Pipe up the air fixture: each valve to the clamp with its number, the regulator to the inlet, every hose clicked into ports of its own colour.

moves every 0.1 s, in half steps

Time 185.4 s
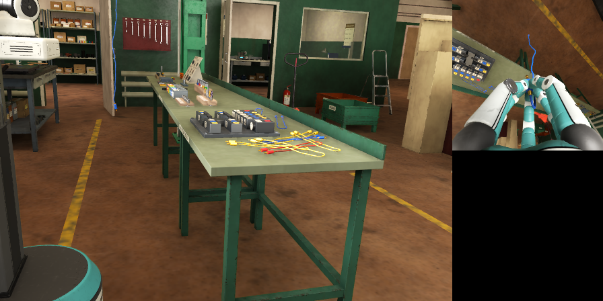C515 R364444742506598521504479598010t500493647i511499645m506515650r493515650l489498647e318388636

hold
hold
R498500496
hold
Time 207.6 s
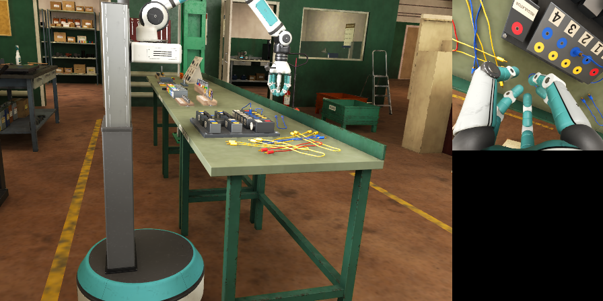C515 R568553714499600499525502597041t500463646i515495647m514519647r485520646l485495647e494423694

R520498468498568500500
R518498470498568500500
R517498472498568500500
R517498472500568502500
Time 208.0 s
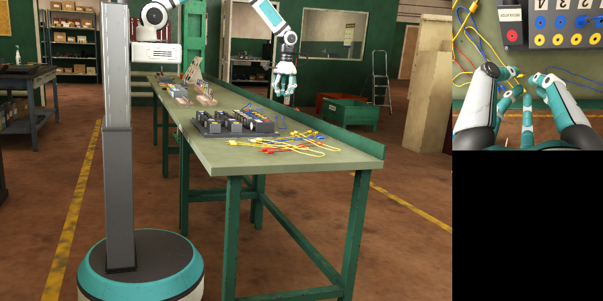C515 R573553707498600498570503572041t500463646i515495647m514519647r485520646l485495647e497426691

R515498472500568502500
R517498472500568500500
R515500472500568500500
R515500472500568502500
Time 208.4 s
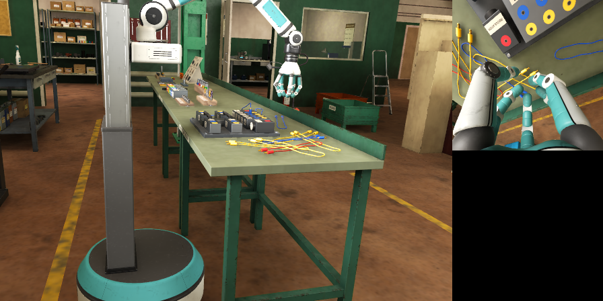C515 R577553701496600499596504528041t500463646i515495647m514519647r485520646l485495647e499428688

R517502472500566502500
R517504472500566502500
R515508472500568502500
R515510472500568500500
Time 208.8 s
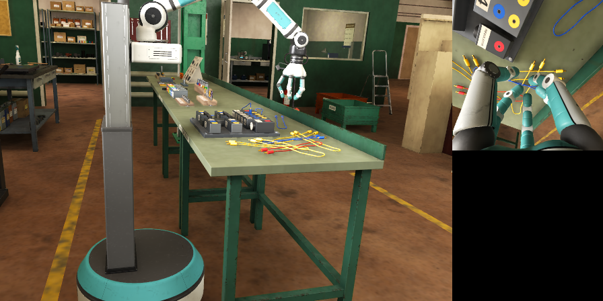C515 R581555696494600501597506477041t500463646i515495647m514519647r485520646l485495647e502432684

R515514474500568500500
R515520476502568502500
R515526478502568500500
R510534479500568500500
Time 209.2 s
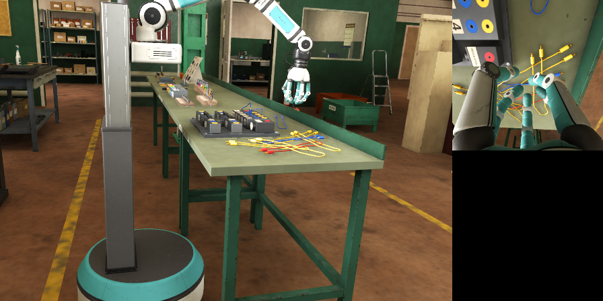C515 R584559691495600505573507432041t500463646i515495647m514519647r485520646l485495647e505437681

R508540483500566500500
R505556489502556500500
R503568492502544500500
R501564494500524500500
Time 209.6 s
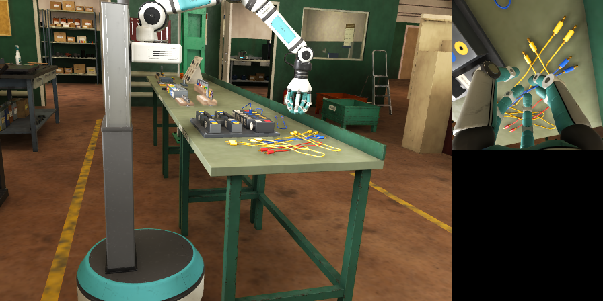C515 R586572688496600507538508408041t500463646i515495647m514519647r485520646l485495647e508446679

R498548498500508498500
R498524500
hold
hold
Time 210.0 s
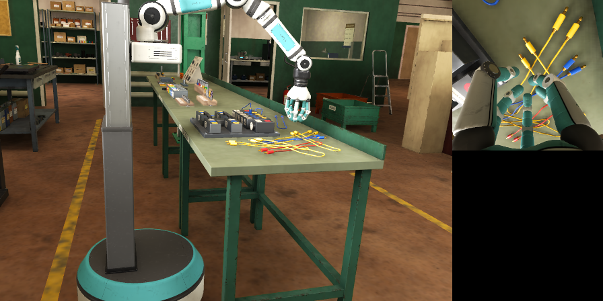C515 R586578688497600507534508406041t500463646i515495647m514519647r485520646l485495647e510450679

hold
hold
R498520504
R499544510
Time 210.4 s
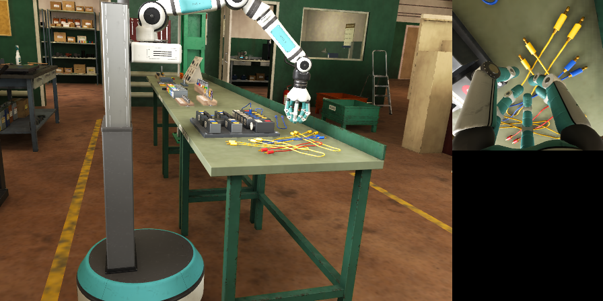C515 R586582689497600507535508407041t500463646i515495647m514519647r485520646l485495647e510451679

R500562514
R502564514
R499550510
R498530504
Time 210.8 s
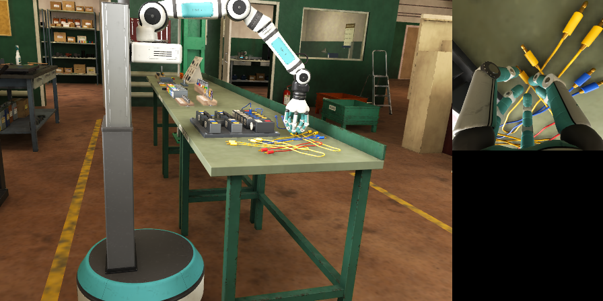C515 R587594691497600507535508407041t500463646i515495647m514519647r485520646l485495647e512462681

R498518500
R498516498500502500500
R498510498
R498504500500500500500t500501500
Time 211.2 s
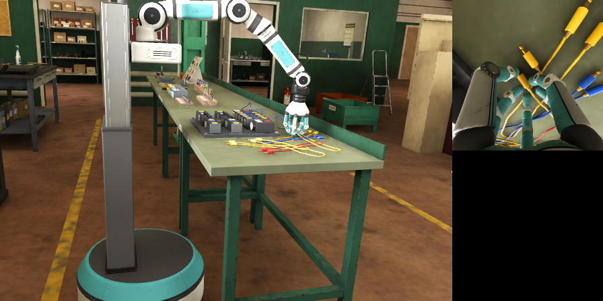C515 R587596691497600507534508406041t500463647i515495647m514519647r486519645l485495647e513465681

Rt500503500
Rt500504500
Rt500504500
Rt500503499
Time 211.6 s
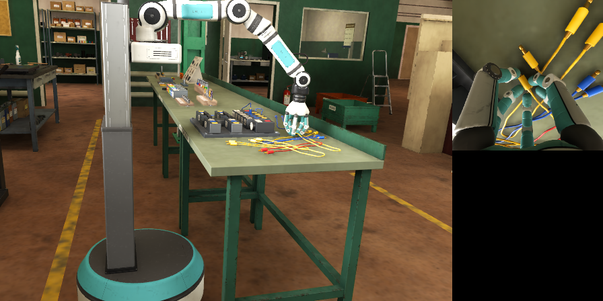C515 R587596691497600507534507406039t500466647i515495647m514519647r485519646l485495647e513466681

Rt500501499
Rt500498499
Rt500495500i497501500l503501500
Rt500495500i495501498l504501499
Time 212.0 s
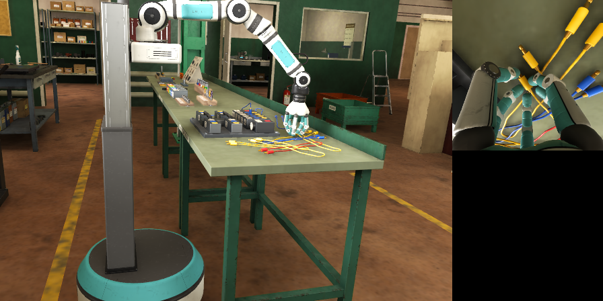C515 R587596691497600507534507406040t500465646i515495647m514519647r485519646l485495647e513466681

Rt500498501i494502498l505501499
Ri493502497l506502498
Ri493502496l506502497
Rt500501500
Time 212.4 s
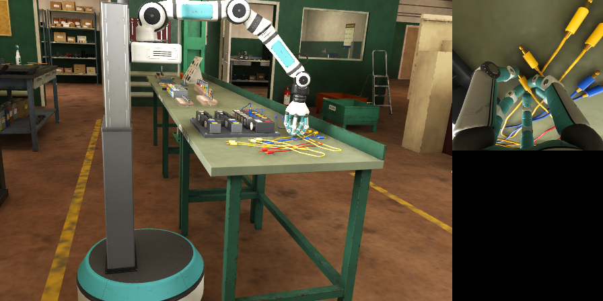C515 R587596691497600507534507406041t500463647i512497646m514519647r485519646l487497647e513466681

Rt500502500l506500497
Rt500501500i494500497
hold
hold
R496486502496500498500
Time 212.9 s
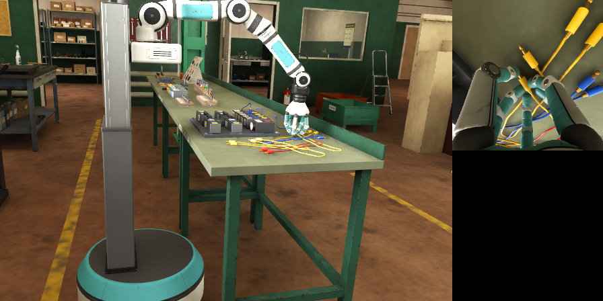C515 R587596691497600507534507406040t500464647i511497646m514519647r485519645l487497647e513466681

R496468502492500497500
R498460500491500495500l506500497
R498464498492500497500t500499500
R498478500
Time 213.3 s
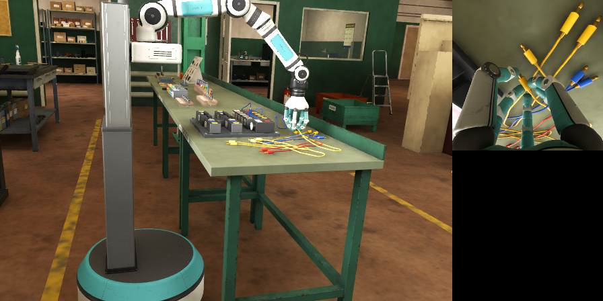C515 R587590691500600500534501406041t500464647i512497646m514519647r485520646l487497647e512458683

R498492500498500500500i495500497
hold
hold
Rt500511500m495493500r505493500
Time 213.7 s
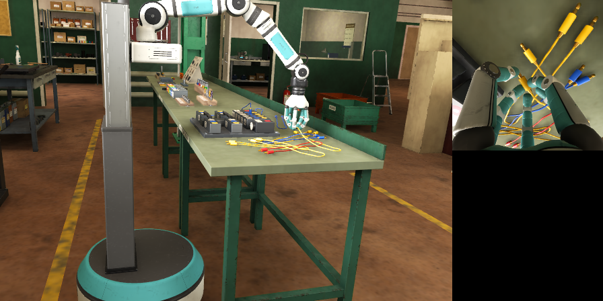C515 R587589691500600500534500406041t500463647i512497646m514519647r485520646l487497647e511458684

Rt500511504
Rt500511503m495493500r505493500
Rt500511502m495493499r505493499
Rt500512501m495493499r505493499
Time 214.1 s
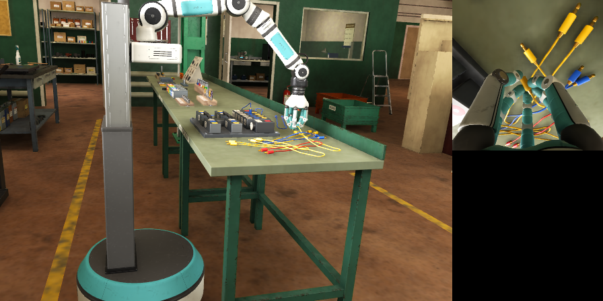C515 R587589691500600500534500406023t500473651i512497646m509513647r490513647l487497647e511458684

Rt500512500m495493499r506494499
Rt500515498m495493499r506494499
hold
hold
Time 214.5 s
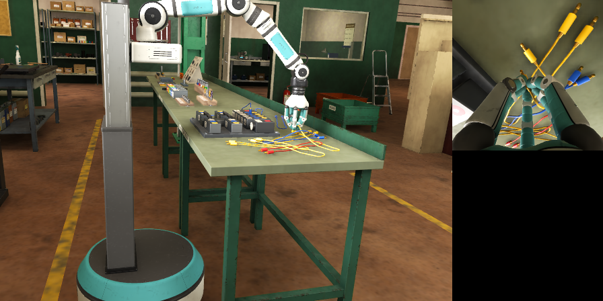C515 R587589691500600500534500406012t500486651i509496645m509510650r491510649l490496646e511458684

hold
Rt500502495r506494496
Rt500496497
R498494498t500495496
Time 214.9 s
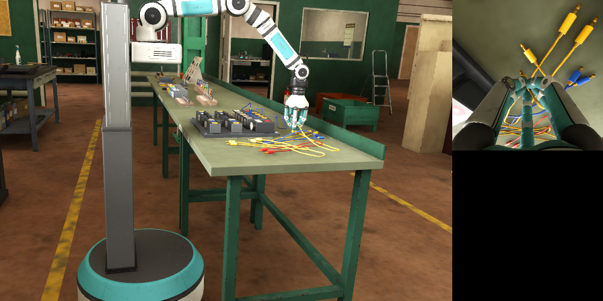C515 R587589691500600500534500406011t500486649i509496644m509510650r492510649l491495645e511458684

R498474498t500503496
R498446500t500506498r506495496
R496414500500498500500t500507500
R490392497500494500500
